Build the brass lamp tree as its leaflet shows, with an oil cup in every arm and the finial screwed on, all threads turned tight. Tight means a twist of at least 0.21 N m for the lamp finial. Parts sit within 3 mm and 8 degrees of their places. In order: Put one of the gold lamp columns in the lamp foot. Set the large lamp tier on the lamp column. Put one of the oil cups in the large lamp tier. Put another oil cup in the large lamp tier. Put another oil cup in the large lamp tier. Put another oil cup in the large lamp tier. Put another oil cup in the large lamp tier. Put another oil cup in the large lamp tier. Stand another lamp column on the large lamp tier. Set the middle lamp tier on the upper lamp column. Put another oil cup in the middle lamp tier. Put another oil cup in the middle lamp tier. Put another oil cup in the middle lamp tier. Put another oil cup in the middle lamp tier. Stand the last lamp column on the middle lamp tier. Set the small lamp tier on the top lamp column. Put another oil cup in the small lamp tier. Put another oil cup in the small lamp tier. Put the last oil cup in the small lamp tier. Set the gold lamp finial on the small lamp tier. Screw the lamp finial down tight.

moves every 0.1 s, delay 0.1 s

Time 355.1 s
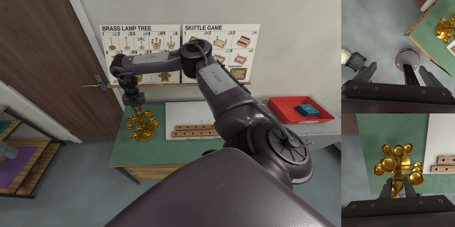C550 R453629360500600500600500507029e521540339 L399565264500600500578500563110e406493188 E461550

hold
hold
R502500499500500500510
hold
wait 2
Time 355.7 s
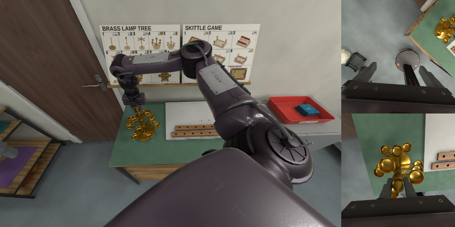C550 R453629360500600500600500503029e522541339 L399565264500600500578500563110e406493188 E461550

R501499499500494501500
R501499499500475500500
R501499499500456500500e494491497
R500499499500448500500
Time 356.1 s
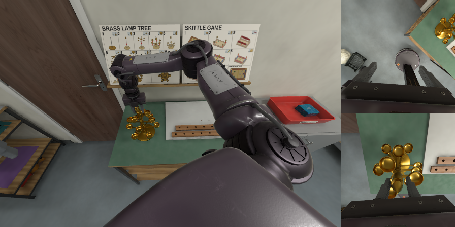C550 R453629360500600500598500520039e522540339 L399565264500600500578500563110e406493188 E461550

R500498499500446500500
R501499499500446500500e494490496
R502499499501446500500
R501499499501447500500e494488495
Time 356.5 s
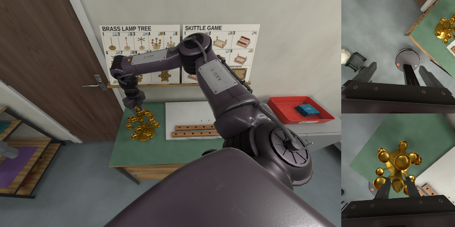C550 R453629360500600500553500585039e520535338 L399565264500600500578500563110e406493188 E461550

R501499499500447500500
R501499500500446500500e495496497
R501499499500446500500
R502500499500447500500e497500499
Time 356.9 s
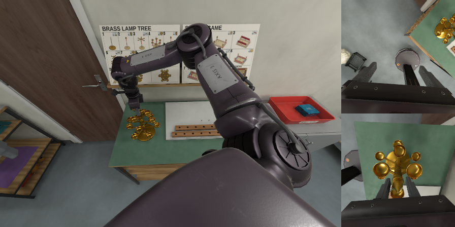C550 R453629360500600500473500596039e519531337 L399565264500600500578500563110e406493188 E461550

R501499499500447500500e498505501
R501500499500447500500
R501500499500447500500e497501499
R501499499500446500500e499506501
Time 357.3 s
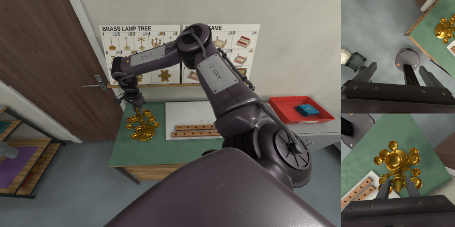C550 R453629360500600500407500537039e519531336 L399565264500600500578500563110e406493188 E461550

R501499500500446500500
R502500500500447500500e497500499
R501499499501447500500e498503500
R501499499500447500500
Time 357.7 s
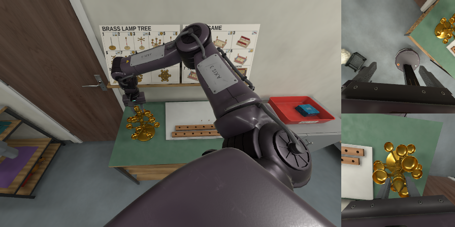C550 R453629360500600500406500466039e519531337 L399565264500600500578500563110e406493188 E461550

R502499499500446500500e497500499
R501499499500446501500e499504501
R501500499500447500500
R502500499500447500500e496501499
